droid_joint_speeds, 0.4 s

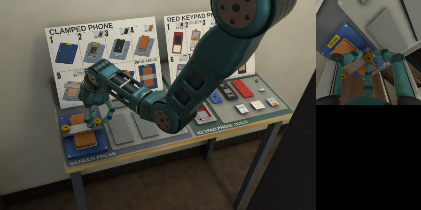R joints -6 14 78 -7 -57 -168, 514 35 47, -7 0 -100, -100 7 7, 36, tips 0 -26 152, 22 13 153, -23 13 152. Torso joints 827. Base. Camera -151 439 818, 51 -54 -67, -68 -73 7

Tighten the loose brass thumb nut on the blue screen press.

[0.00, 0.00, 0.00, -0.01, 0.00, 0.04, 0.82, 0.000, 0.009, 0.000, -0.012, -0.007, 0.000, 0.012, -0.006, 0.000, 0.000, 0.000, 0.000, 0.000]
